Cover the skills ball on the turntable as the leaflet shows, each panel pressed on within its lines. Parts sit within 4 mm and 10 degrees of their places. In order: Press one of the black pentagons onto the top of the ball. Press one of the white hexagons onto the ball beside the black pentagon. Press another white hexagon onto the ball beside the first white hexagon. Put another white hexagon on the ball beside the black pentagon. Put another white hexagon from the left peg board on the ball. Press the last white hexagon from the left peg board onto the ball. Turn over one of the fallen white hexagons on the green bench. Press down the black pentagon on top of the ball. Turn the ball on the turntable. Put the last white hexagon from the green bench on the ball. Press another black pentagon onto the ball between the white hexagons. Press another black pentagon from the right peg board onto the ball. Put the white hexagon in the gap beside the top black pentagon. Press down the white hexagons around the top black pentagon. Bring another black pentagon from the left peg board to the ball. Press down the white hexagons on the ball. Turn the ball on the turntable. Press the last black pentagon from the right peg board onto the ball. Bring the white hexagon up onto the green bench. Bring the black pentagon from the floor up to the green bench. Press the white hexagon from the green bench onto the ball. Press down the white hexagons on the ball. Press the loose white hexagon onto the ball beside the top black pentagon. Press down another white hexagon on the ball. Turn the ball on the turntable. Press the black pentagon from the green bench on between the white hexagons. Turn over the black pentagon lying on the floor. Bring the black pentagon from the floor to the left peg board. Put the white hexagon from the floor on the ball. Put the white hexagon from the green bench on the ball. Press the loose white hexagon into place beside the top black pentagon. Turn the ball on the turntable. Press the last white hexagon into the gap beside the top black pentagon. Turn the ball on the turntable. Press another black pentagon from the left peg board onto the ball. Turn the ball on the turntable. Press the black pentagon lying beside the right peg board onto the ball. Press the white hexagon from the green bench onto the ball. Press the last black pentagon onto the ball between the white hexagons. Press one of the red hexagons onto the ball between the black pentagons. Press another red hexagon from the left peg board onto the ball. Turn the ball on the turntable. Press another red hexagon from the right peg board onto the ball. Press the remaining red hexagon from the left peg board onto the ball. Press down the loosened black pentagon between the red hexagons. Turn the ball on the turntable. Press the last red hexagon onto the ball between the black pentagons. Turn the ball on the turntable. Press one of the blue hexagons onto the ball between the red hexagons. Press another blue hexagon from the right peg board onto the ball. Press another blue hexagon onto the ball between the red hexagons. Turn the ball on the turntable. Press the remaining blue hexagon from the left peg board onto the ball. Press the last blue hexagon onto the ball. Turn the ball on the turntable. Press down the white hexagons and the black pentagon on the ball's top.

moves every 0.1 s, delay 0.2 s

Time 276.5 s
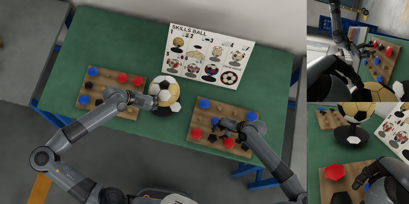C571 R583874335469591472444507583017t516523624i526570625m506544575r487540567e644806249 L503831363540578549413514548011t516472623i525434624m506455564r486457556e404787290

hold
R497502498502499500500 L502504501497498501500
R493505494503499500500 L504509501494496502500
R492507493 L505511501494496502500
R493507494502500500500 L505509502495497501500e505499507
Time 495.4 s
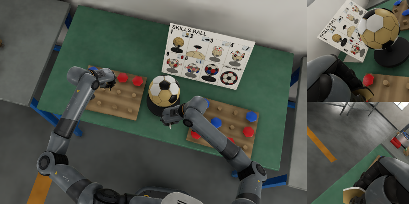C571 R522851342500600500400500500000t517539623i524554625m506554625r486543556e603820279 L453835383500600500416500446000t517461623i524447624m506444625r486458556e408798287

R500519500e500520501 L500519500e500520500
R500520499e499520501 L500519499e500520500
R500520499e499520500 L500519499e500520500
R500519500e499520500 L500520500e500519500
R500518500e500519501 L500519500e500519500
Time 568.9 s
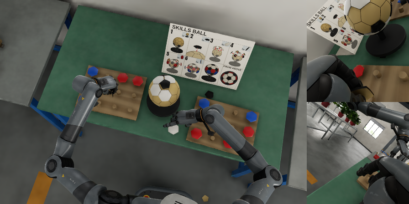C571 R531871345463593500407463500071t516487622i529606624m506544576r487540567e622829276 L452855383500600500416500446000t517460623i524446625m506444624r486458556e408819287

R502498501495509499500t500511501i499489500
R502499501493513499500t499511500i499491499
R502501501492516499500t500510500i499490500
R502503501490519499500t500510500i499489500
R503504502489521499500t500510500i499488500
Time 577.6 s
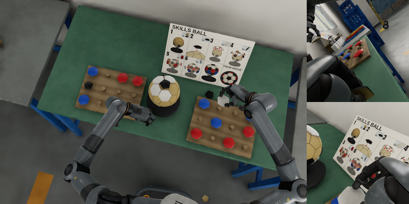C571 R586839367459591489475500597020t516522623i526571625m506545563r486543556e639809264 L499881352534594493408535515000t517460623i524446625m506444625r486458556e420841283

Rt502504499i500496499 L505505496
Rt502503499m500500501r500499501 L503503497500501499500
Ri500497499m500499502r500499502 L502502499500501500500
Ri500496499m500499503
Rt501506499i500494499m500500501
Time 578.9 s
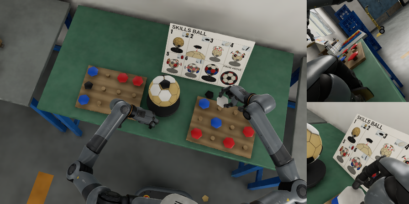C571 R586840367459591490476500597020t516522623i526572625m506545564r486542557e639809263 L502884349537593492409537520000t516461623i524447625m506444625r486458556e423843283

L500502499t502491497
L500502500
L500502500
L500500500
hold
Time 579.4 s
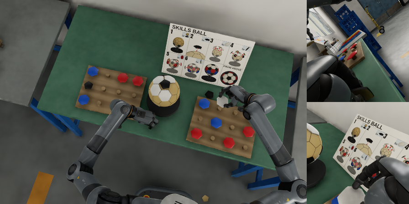C571 R586840367459591490476500597020t516522623i526572625m506545564r486543557e639809263 L502886349537593492410537520000t516461623i524447625m506444625r486458556e424843283

L500500500
hold
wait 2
Lt501494498i500504498m500502499
L500499500t500499500i500501500m500501500
L499498500t500501500i500499500m500499500
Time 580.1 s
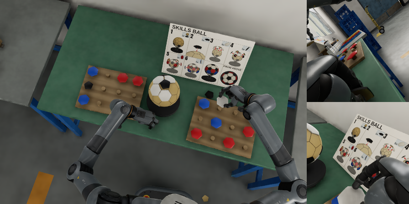C571 R586840367459591490476500597020t516522623i526572625m506545564r486543557e639809263 L502886349537593492409537520000t517461623i524447625m506444625r486458556e424843283

L497498500
L497500501t500501500i500499500m500499500
L497500501t500499500i500501500
L498500501t500503500i500496500m500496500
L497501500m500498500r500501502
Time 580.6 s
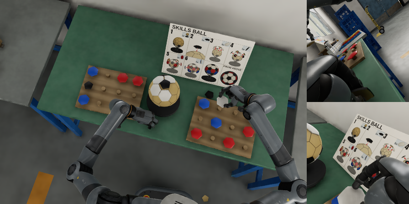C571 R586840367459591490476500597020t516522623i526572625m506545564r486543557e639809263 L501885349537593492409537520002t516463623i524445625m506443625r486458556e423843283

L497501500t500509500i501489500m500493500r500501504
L497501501t500503500i500496500m500499500r500502506
L497500501t500507501i501493500m500494500r500502506
L498500501t500503501i500499500m500498500r500501506
L498501500t501508500i501493499m500492499
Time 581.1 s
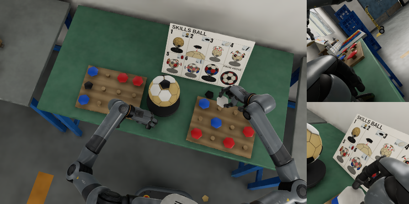C571 R586840367459591490476500597020t516522623i526572625m506545564r486543557e639809263 L500886350537593492410537520015t516469623i525437625m506438625r487459560e423843283

L497501500t500503500i500499500m500499500
L496501500t500510500i501494500m500494500
L497500501t500508500i500498500m500498500r500500501
L497500501t500515500i501493500m500492500
L497500500t500510500i500498500m500498500
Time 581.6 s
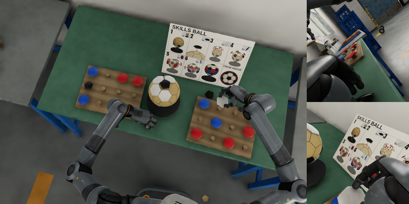C571 R586840367459591490476500597020t516522623i526572625m506545564r486543557e639809263 L499886350537593492410537520023t517472623i525433625m506433625r487460566e423843282

L497500500t500515500i501494500m500494500
L497500500i500497500m500497500
L497500500t500517500i501492500m500492500
L497500500t500522499i501489500m500488500
L496497501t500521499i501490500m500490500
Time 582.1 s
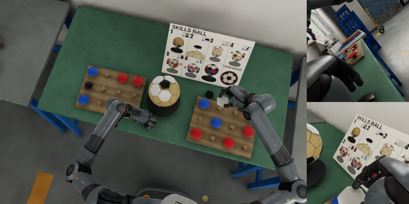C571 R586840367459591490476500597020t516522623i526572625m506545564r486543557e639809263 L497885350536593492409537520042t517484623i526425625m506425625r487460567e422842282

L495493501t500519499
L496486501
L499479501t500496501
L501474500t500487502
L501474499t500486501
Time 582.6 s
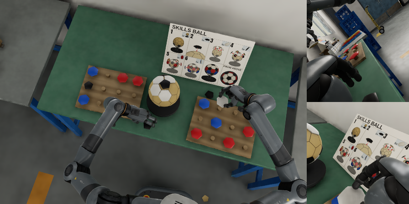C571 R585840367459591489475500597020t516522623i526572625m506545564r486543557e639809263 L495881351536593492409537520077t517508622i527414625m506414625r487460567e420841282

L500484500
L500495500
hold
hold
hold
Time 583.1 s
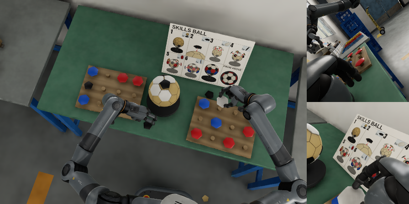C571 R586840367459591490475500597020t516522623i526572625m506545564r486543557e639809263 L495871351536593492409537520063t517494623i527414625m506414625r487460567e419839283

Lt499502500i500497500m500505499
Lt499508501i501491501m500521490
Lt500514500i502485500m500535473
Lt500516498i501487499m500535461
Lt500512498i501490498m500521462
hold
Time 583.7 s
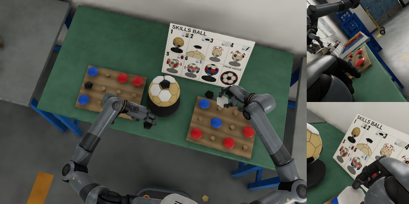C571 R586840367459591490476500597020t516522623i526572625m506545564r486543557e639809263 L495871351537593492410537520065t517504624i528401625m506442607r487460567e419839283

hold
Lm500501497
L500498500t501498501i500503501
L498492497t500492502i499508502m500500499
L495484493t500489502i499511501
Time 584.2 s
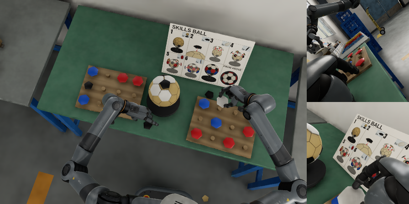C571 R586840367459591490476500597020t516522623i526572625m506545564r486543557e639809263 L495871351537593492410537520071t516513622i529394624m506456576r487460567e419839283

L493474490t500487501i499512500
L492464488i499510499
L492453487t500494500i499511500
L493450488i499513500e485482499
L495464494t500497498i499513500
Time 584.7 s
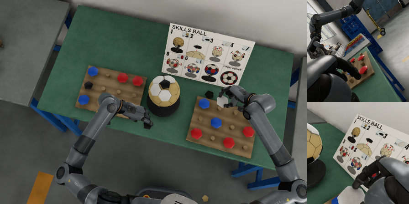C571 R586840367459591490475500597020t516522623i526572625m506545564r486543557e639809263 L492857346536593492409537520048t517498626i527411625m506456575r487460567e414835281

L496479501499500500500t500492499i499512500
L498482508497498502500t500490500i500505500
L501478514495495504500t500489500i500505500
L506473522492493506500t500490500i500504500
L511471530491491508500t500491500
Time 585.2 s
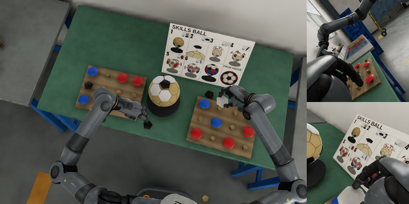C571 R585840367459591490475500597020t516522623i526572625m506545564r486543557e639810263 L490840346534593490408535517031t517489624i526427625m506456575r487460567e410829283

L517470537491490509500t500501500
L521472542490490509500t500495499i499508498m500500498r500500498
L524474544490490509500t500497500i500499500m500500501r500499500
L527477544491490509500t500494499i500504499m500501500
L529481544490490509500t501489498i500507498m500500498r500500498
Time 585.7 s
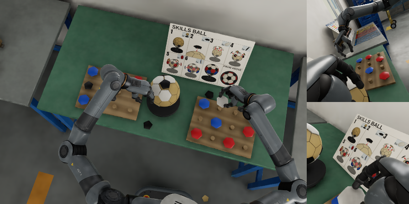C571 R586840367460591490476500597020t516522623i526572625m506545564r486543557e639809263 L497825364522595477402521496018t517480623i525434624m506456574r487460566e420817302

L530486543490489510500t500499500i500499500m500499500r500501500
L527492535491489510500i501495501m500500501r500500501
L523498525491490509500m500500502
L517504515492491508500r500500501
L512508507494493507500
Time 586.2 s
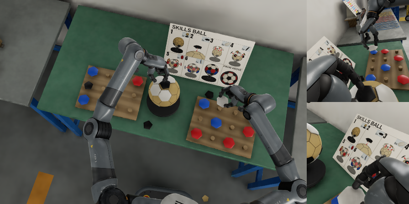C571 R586840367459591490476500597020t516522623i526572625m506545564r486543557e639809263 L512817385510592461403500475014t517476623i525433624m506456575r487460566e448800321

L507510500497495505500
L504509497499498503500
L501506497499499501500
hold
L500500500
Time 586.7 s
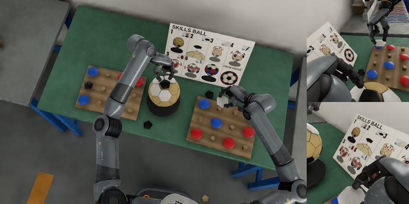C571 R586840367459591490476500597020t516522623i526572625m506545564r486543557e639809263 L517821387505589454406488467016t517477623i526431625m506456575r487460567e458795323

hold
L501500499501500499500
L501502496502500498500
L500504493502500496500
L500506491502501496500
L501506492502500497500
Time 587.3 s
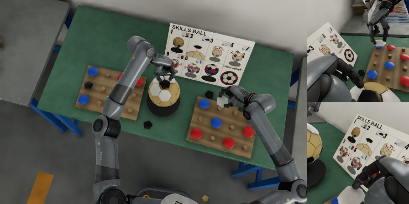C571 R586840367459591490475500597020t516522623i526572625m506545564r486543557e639809263 L518821386507589455406490466016t517477623i526431625m506456575r487460567e456797322

L501505495501500498500
L500504499e496500499
L500504500
hold
L500502499
